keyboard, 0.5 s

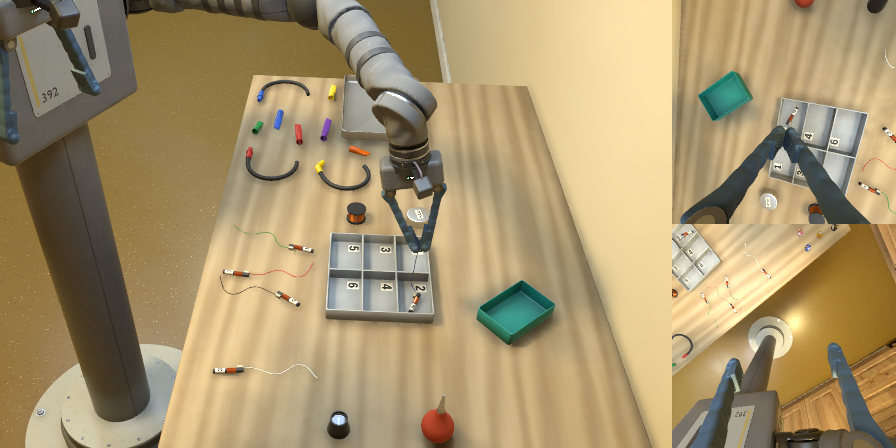R -358 487 798, 0 100 0, -49 0 -87, 124. L 165 799 902, 18 97 -15, -98 19 3, 0. Camera 944, 2 64 76, 100 -3 0

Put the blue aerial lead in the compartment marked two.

L> d4 f25 w9
